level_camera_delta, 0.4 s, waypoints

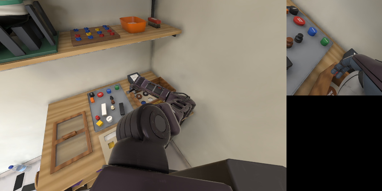R -76 547 500, 0 100 0, -46 0 89, 53, tips 13 7 105, 20 72 106, 5 72 105, -8 34 56, -18 33 50. Base. Head -83 49. Camera 684, 0 75 66, 100 0 0

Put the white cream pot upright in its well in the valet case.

R410523422500446500499t500500500i500500500m500500500r500500500l500500500 B500500500
